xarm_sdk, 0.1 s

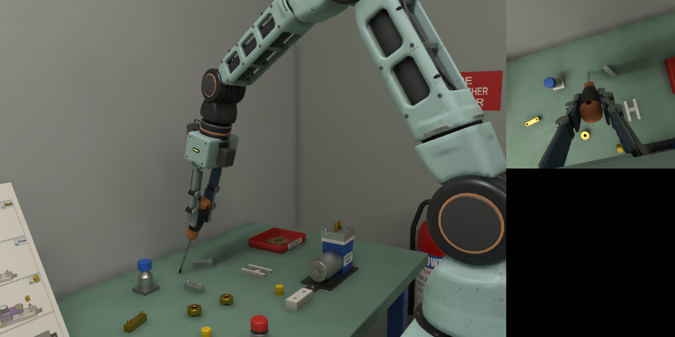R 592 -78 152, 28 0 -96, 1 -100 0, 31. Base. Camera -69 605 402, 59 -79 -16, -80 -60 -2
arm.set_servo_cartesian([592.1, -78.4, 151.6, -179.9, -16.4, 0.7])
arm.set_gripper_position(192)
base.move(0.0, 0.0, 0.0)

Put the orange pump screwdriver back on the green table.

arm.set_servo_cartesian([561.9, -79.4, 126.6, -180.1, -12.1, 0.8])
arm.set_gripper_position(157)
base.move(0.0, -0.1, 0.0)
